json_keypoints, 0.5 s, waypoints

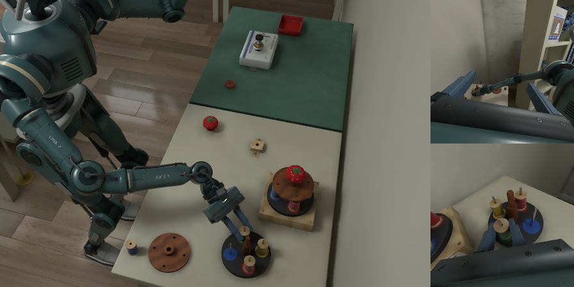R 720 -304 889, 74 -42 -53, -50 -87 0, 28. L 403 157 1335, 10 -99 -7, -97 -8 -23, 110. Base. Camera 800 -884 1947, -18 63 -76, 96 27 0
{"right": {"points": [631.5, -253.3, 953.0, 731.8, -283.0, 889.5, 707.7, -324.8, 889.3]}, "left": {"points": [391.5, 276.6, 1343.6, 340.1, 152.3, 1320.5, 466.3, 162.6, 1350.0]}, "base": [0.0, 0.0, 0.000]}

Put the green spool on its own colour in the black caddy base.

{"right": {"points": [632.1, -253.1, 952.7, 735.7, -276.0, 888.2, 703.7, -331.5, 888.2]}, "left": {"points": [391.9, 276.5, 1343.3, 340.5, 152.2, 1320.3, 466.7, 162.5, 1349.8]}, "base": [-0.5, 0.2, 0.000]}
